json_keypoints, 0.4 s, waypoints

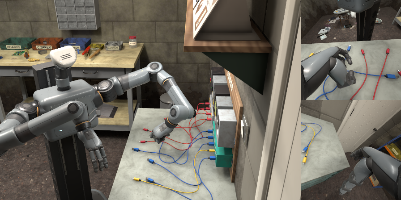R 503 -49 200, 0 0 -100, 100 0 0, 96, tips 17 -13 122, 29 106 123, 6 107 125, -18 107 121. L 376 373 72, -31 33 -89, 30 92 23, 9, tips 17 -29 107, 26 -64 109, 6 -44 75, -13 -40 67. Base. Camera 1516 -447 1002, -74 50 -45, 57 82 -3
{"right": {"points": [502.8, -49.1, 320.5, 444.9, -49.2, 200.5, 560.9, -49.2, 200.5], "thumb": [16.8, -12.7, 121.9], "index": [29.1, 106.0, 123.5], "middle": [5.6, 107.0, 124.6], "ring": [-18.0, 106.8, 121.1]}, "left": {"points": [412.6, 333.8, 178.8, 379.8, 386.1, 75.0, 371.2, 359.7, 68.3], "thumb": [17.4, -28.8, 107.4], "index": [25.5, -64.1, 108.6], "middle": [5.6, -43.8, 75.1], "ring": [-13.1, -40.5, 67.0]}, "base": [0.0, 0.0, 0.000]}

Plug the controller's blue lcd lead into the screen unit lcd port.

{"right": {"points": [502.8, -49.1, 320.4, 444.8, -49.1, 200.4, 560.8, -49.1, 200.4]}, "left": {"points": [493.3, 276.5, 164.2, 439.5, 294.8, 57.5, 446.7, 267.5, 53.0], "thumb": [17.5, -28.7, 107.5], "index": [25.4, -64.2, 108.6], "middle": [5.6, -43.9, 75.2], "ring": [-13.1, -40.5, 67.1]}}
